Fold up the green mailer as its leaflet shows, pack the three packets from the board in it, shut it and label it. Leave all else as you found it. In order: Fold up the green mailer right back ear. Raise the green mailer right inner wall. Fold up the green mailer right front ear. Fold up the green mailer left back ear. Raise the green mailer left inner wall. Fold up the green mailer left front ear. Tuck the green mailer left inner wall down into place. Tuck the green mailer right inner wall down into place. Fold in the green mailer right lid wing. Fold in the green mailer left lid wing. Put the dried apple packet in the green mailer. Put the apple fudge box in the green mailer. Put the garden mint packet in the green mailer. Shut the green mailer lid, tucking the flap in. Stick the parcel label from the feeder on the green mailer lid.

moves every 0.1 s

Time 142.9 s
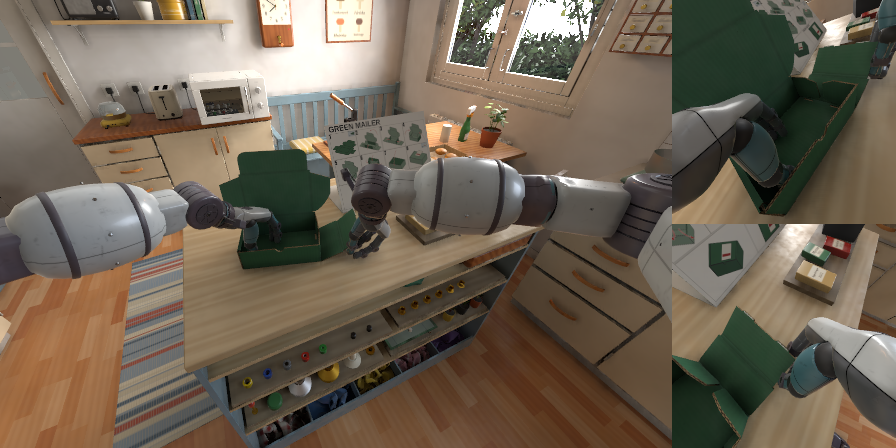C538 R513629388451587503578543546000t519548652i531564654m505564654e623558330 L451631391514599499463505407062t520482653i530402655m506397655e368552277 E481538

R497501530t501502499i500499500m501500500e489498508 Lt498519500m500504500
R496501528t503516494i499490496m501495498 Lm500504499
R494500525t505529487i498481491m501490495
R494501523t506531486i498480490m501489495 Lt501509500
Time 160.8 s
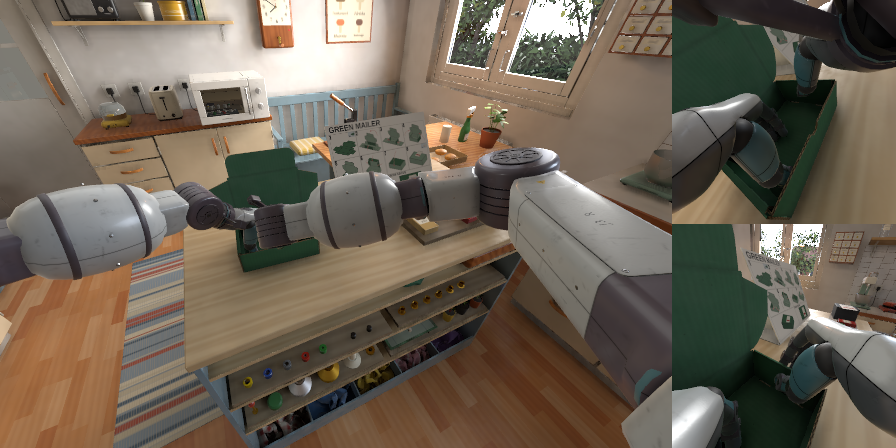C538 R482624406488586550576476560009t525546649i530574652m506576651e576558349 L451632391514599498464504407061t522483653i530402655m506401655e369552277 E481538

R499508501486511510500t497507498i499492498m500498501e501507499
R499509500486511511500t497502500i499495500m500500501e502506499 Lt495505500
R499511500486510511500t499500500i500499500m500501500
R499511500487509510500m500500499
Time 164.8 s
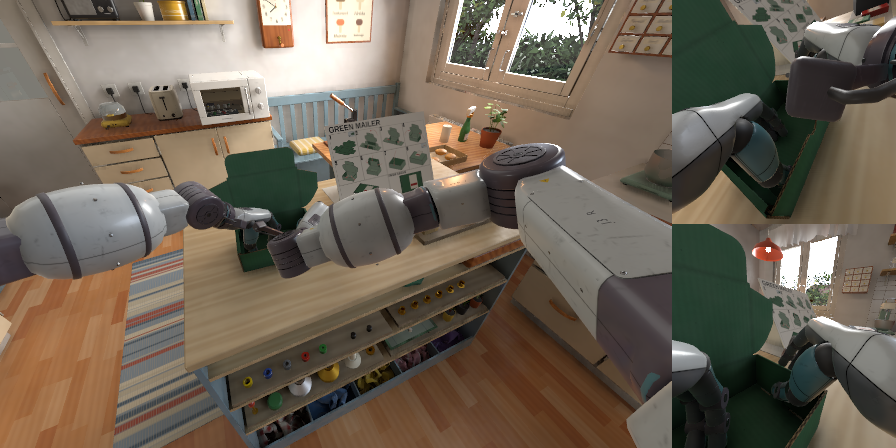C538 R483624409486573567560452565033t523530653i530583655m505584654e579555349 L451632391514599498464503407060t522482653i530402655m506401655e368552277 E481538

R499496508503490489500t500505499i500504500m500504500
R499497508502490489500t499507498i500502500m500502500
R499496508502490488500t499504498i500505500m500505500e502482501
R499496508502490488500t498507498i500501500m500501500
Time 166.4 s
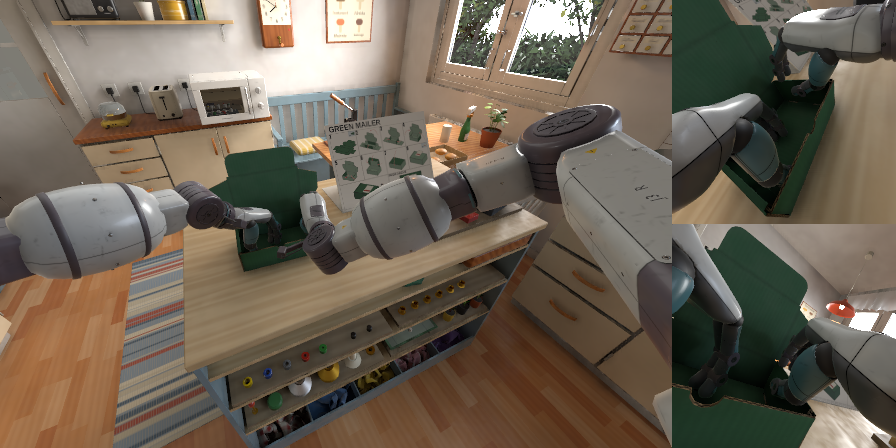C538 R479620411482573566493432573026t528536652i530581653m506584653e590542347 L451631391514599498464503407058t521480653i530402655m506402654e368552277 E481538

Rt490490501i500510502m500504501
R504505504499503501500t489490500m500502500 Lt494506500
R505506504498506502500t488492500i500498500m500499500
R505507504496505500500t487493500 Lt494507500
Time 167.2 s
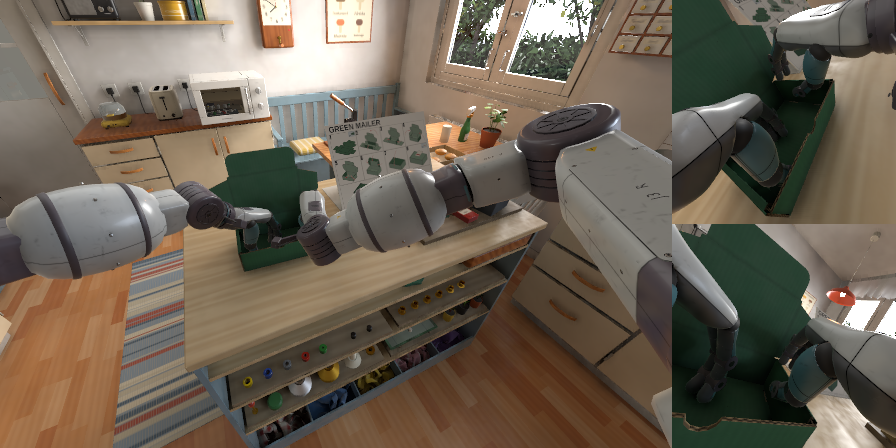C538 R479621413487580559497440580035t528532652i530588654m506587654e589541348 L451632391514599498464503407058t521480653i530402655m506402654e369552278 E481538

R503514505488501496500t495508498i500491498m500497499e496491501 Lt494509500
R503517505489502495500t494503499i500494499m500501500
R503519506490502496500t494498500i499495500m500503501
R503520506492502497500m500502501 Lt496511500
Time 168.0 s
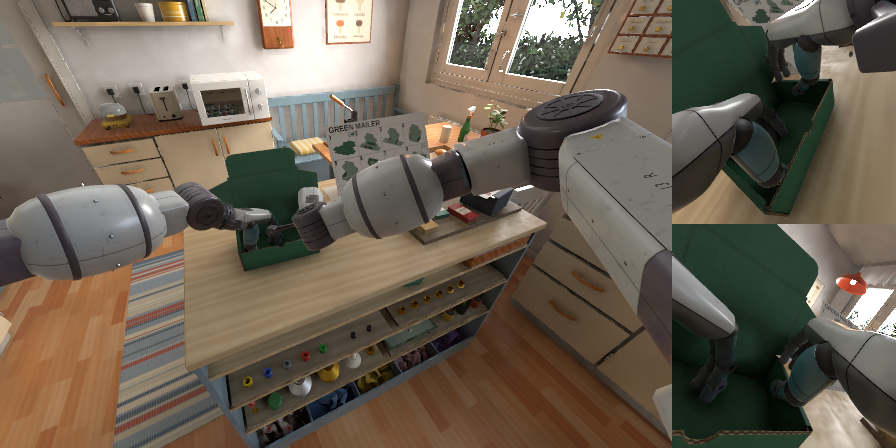C537 R479620413490586550498450586034t526534652i530589654m506587654e588537349 L451631391514599499464504407057t521480653i530402655m506402654e368553278 E481538

Lt496513500
Lt497513500
hold
hold
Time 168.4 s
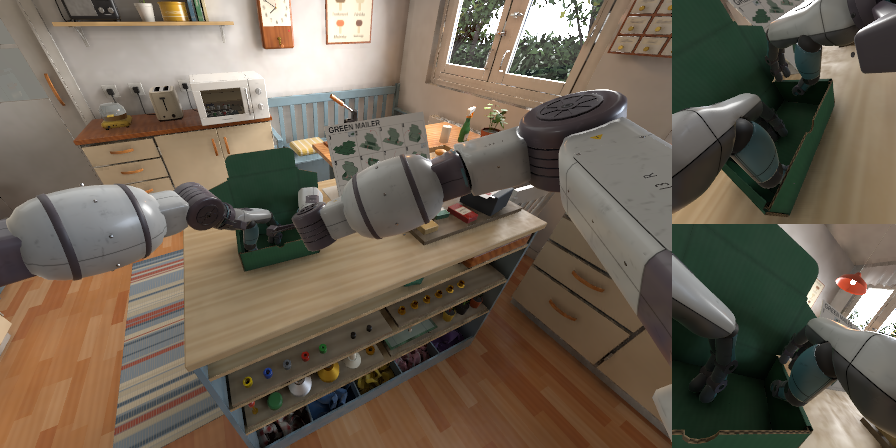C537 R479620413490586550498449586034t526534652i530589654m506587654e588537348 L451631391514599499464504407058t521480652i530402655m506402654e368553278 E481538

R503523505 Lt497513501
R503525504
R502526504 Lt497514501
R502528504
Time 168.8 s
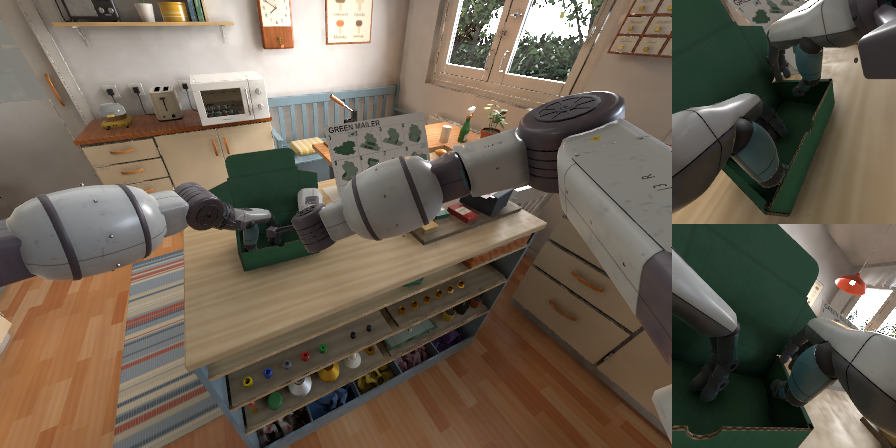C537 R479621412490586551498449586034t526534652i530591654m506587654e587537349 L451631391514599499464504407058t521480653i530402655m506402654e368553278 E481538

hold
Lt497515500
hold
Lt498516500
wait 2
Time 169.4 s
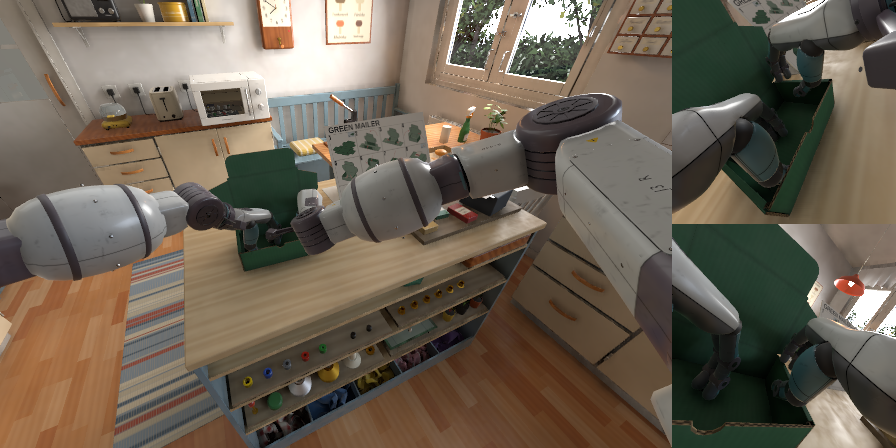C537 R478621412490585552498448585035t525534652i530593654m506587654e587538349 L451631392514599499463505407058t521480653i530402655m506402654e368553278 E481538

R502526506e499509500 Lt498517500
Re504520499
Re509530497
Re511535496
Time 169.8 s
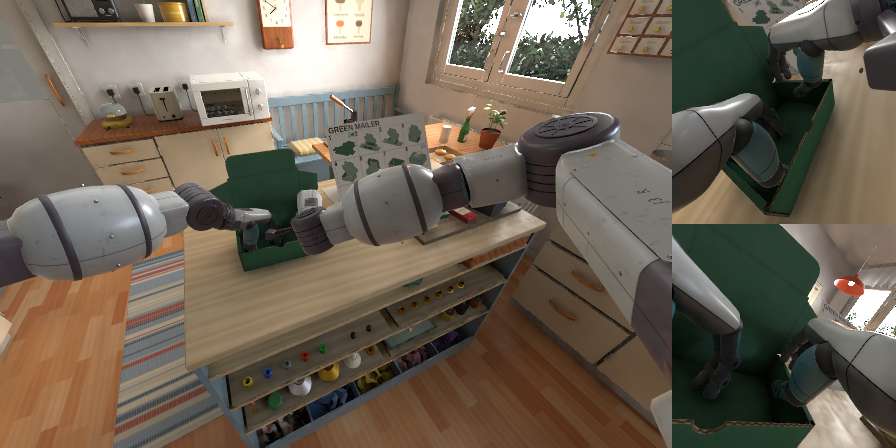C537 R478621412491585551498448586035t525534652i529593655m506587654e589544348 L450632392514599499463505407058t521481653i530402655m506402654e368553278 E481538

Re510535495 Lt498517500
Re510536494
Re508534494 Lt498517500
Re507534493 Lt498518500
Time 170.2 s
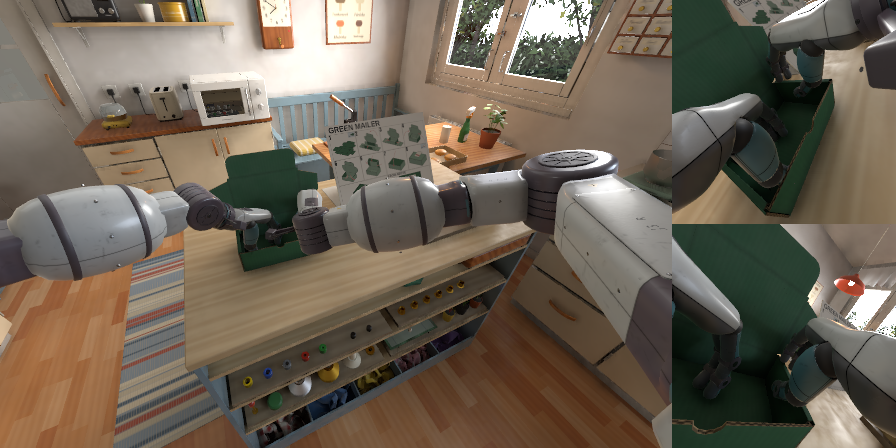C537 R478621412491585551498448586035t525534652i529593654m506587654e594556346 L451632392514599499463505407059t521481653i530402655m506402654e368553278 E481538

Re505533493
Re504533492
Re504534491
Re503535490 Lt498518499
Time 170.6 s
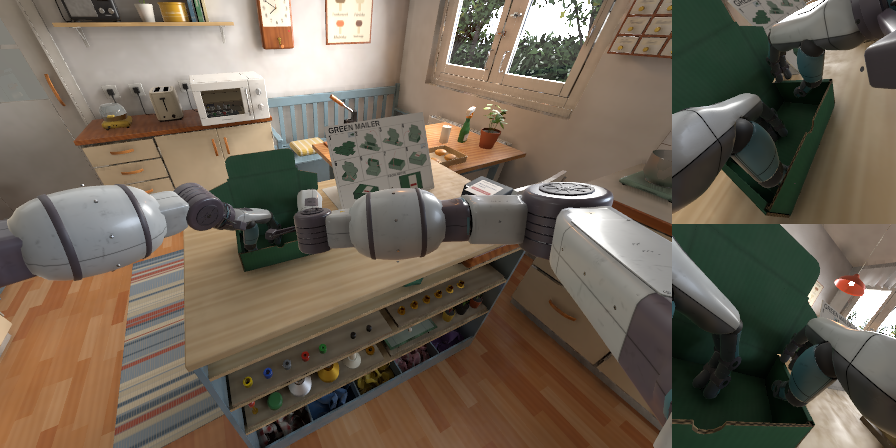C537 R478621412490585551498448586036t525534652i529593654m506587654e597568343 L450632392514599499463505407059t521481653i530402655m506402654e368553278 E481538

Re501533490
Re500532490
Re499525492
Lt498516500
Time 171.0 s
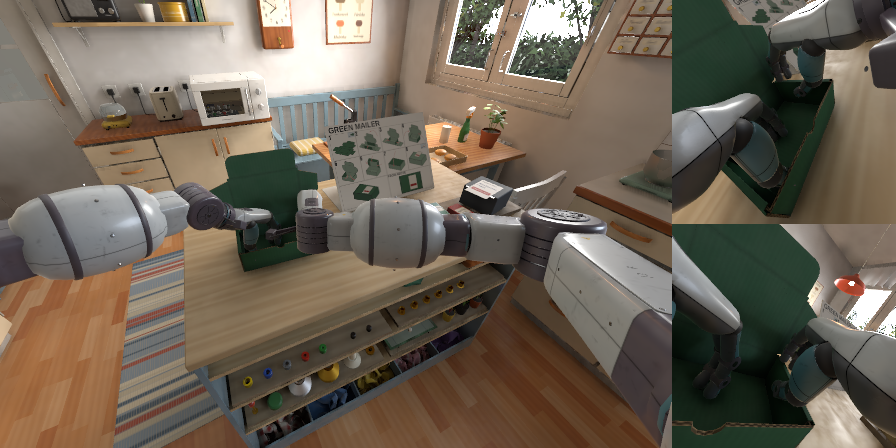C537 R478621412490585551498448586036t525534652i530593655m506587654e598580339 L451632392514599499463504407060t521482652i530402655m506402654e368553278 E481538

Lt498515500
hold
Lt499515500
hold
R501522506 Lt498515500
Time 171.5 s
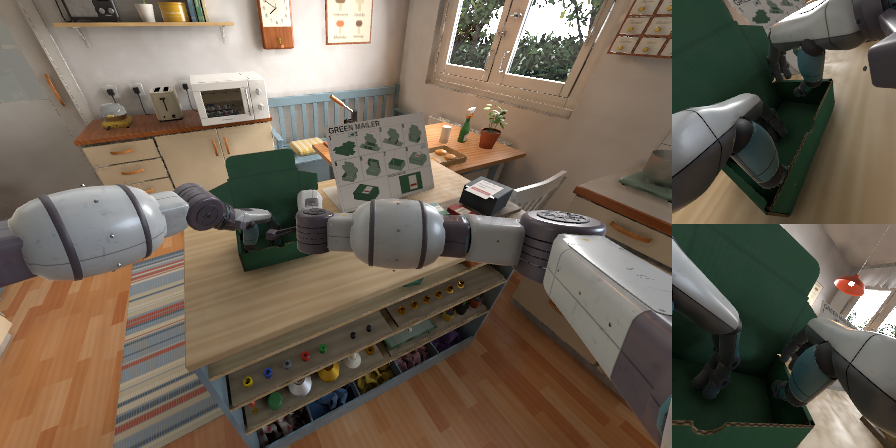C537 R478621412490585551498448586036t525534652i530593654m506587654e598580339 L450632392515599499463504407059t522481652i530402655m506402654e368553278 E481538

R498512505
R498498504493500498500 Lt498514500
R503480504492499500500e506484503
R512467505490499505500t498502500i501492499m500499500e519477500
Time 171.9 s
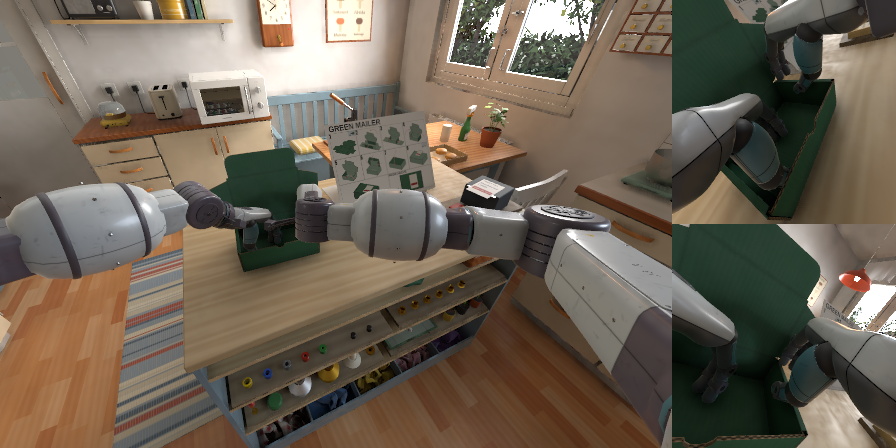C538 R479618411491588547498453588034t524532652i529586654m506587654e598578338 L451632391514599498463504407062t523485652i530402655m506402654e368552277 E481538

R525467509484498513500t498504500i500496500m500498500e535476492 Lt497510501
R534480512478497520500t496507499i500497500e546481483 Lt496509501
R533488514478496521500t499506499i500496500m500497500 Lt496509501
R519496509486497513500t499497501i500501501m500500501
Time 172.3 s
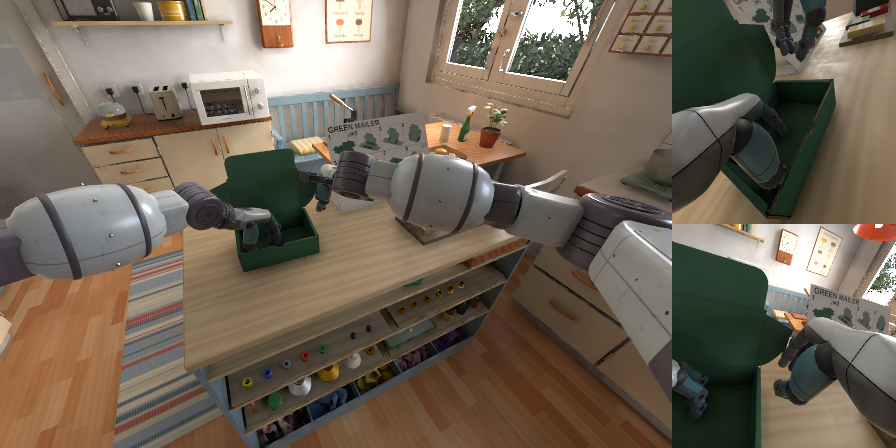C538 R489607414469592524503476597025t522537652i530581654m506584654e613570334 L450632391514599499463504407061t522483653i530402655m506402654e368552277 E481538

Rt499499501i500498500m500497500 Lt497509500
Rt499500501i500496500m500496500 Lt498508500
Rt500503500i500495500m500495500
R499503502t500504500i500496500m500496500 Lt497508500
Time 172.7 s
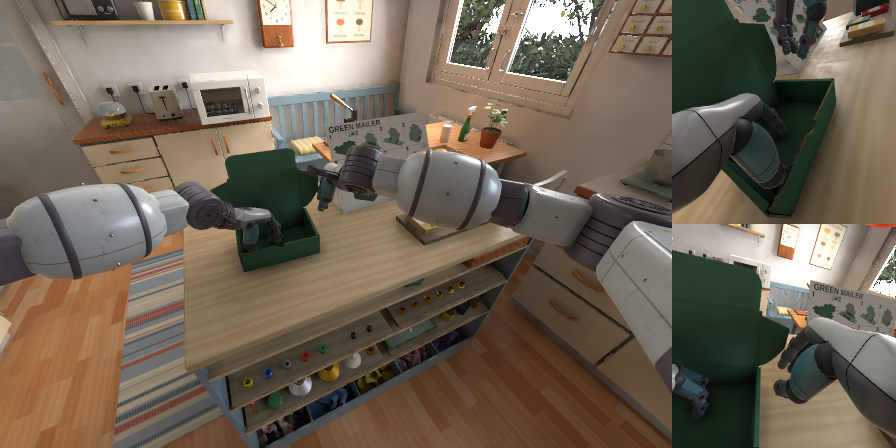C538 R490607415465592519502480598022t521537653i530578654m506580654e616569333 L451632391514599498464504407060t523483653i530402655m506402654e369552277 E481538

Rt500504500i500495500m500495500 Lt496508501
R499502502i500495500m500495500 L500502502500500500500t496508501
Rt500504500i500495500m500495500 Lt496507501
R499501501t500504500i500495500m500495500 L499502502t497504500
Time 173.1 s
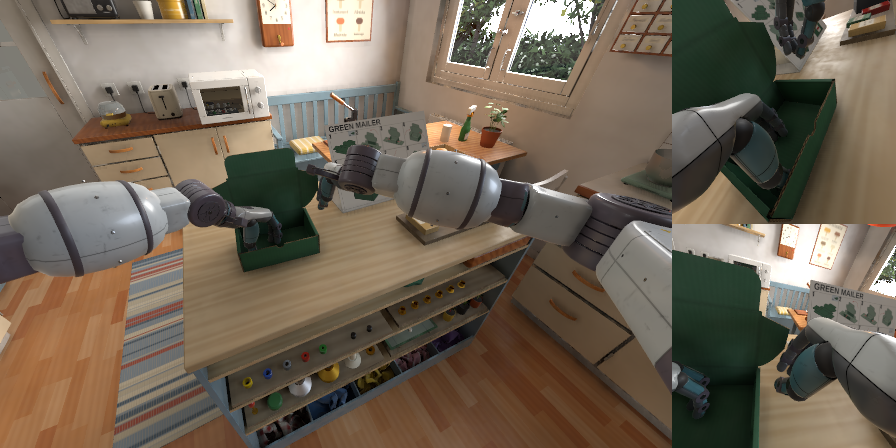C538 R490607414465592519502481598010t522542653i530571655m506574654e616569332 L451632391514599497464502407067t520489654i530402655m506402654e369552277 E481538

Rt500504500i500495500m500495500 Lt501495500
Rt500504500i500495500m500495500 Lt501494500
Rt500504500i500495500m500495500 Lt501493500
R504501502497500503500t500504500m500495500 L501507499501500499500t501494499
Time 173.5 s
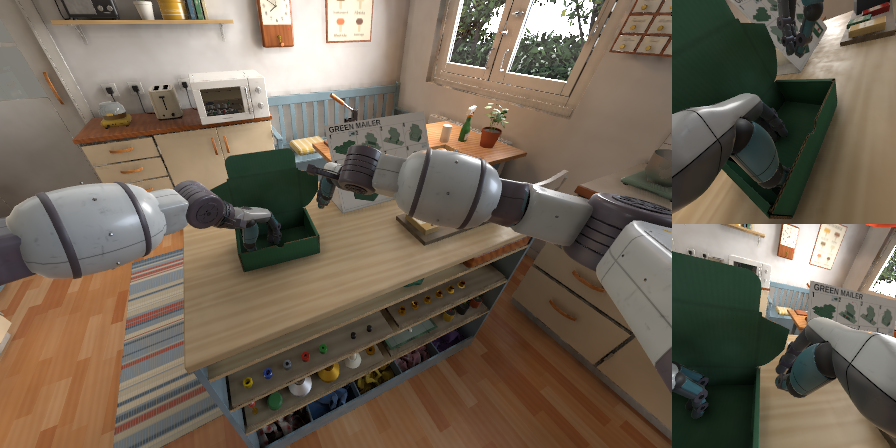C538 R490607414465592519502480598001t522546653i530566655m506568655e616569332 L450632391514599498464503407063t520486654i530402655m506402654e369552277 E481538

R510499505493499507500t499504500m500496500 L500514497502501498500t501494499
R516497511488498514500t499504500 L500517496
R519497519485496520500t501508498i500494498m500497499 L500517497502500499500t501494500
R513498531487494526500t503522491i499485493m500493496 L501517500t502496501
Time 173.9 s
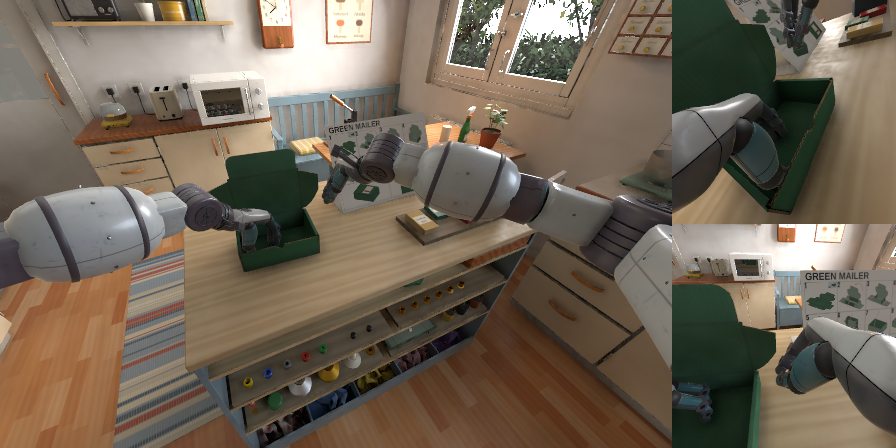C538 R495604419446584502501498600000t521550653i530564655m506563654e621569330 L450632391514599499463504407059t520482652i530402655m506402654e368553277 E481538

R504500541492493531500t503524490i499483493m500492496e506511493
R495502545497493532500t502515494i500488495m500496498e492524498 Lt503497501
R491503546499494531500t502506497i501494497m501500500e477542501
R490505541500495526500t501499500i501499499m500502501e468552500 Lt504497501
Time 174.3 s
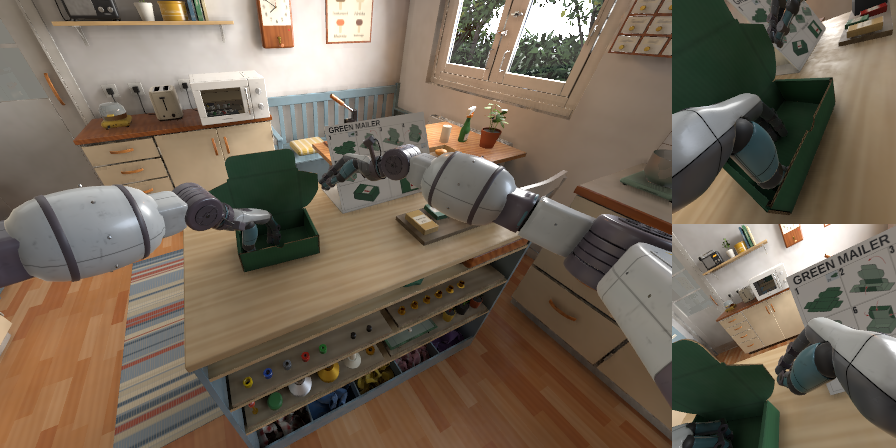C538 R492603433420559492491502600000t521552652i530564654m506561653e618577329 L450632391514599499463504407059t520482653i530402655m506402654e368553277 E481538

R494506526500498516500t500499500m500502501
R498504512501500507500i500499500
Lt504497501
hold
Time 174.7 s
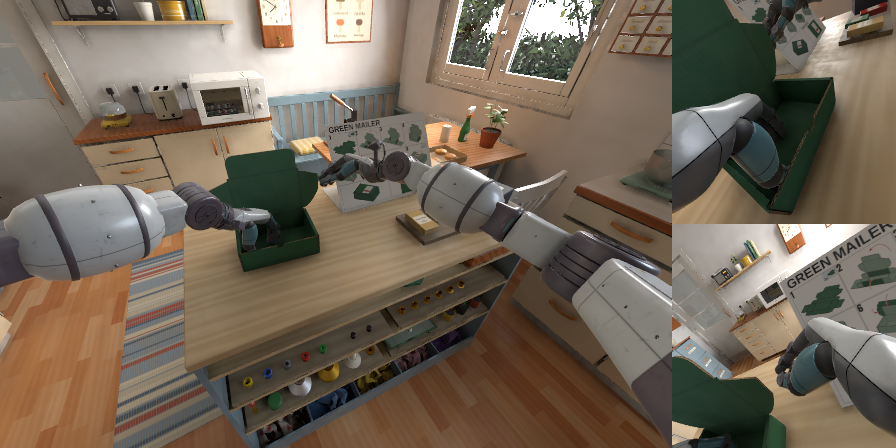C538 R491603439412547490489500599000t521550652i531565655m506563654e612587328 L450632391513599498463504407059t520482653i530402655m506402654e368553277 E481538

R499503502
R497503502499501500500
R495502501i500498499
R492501499 Lt505498501
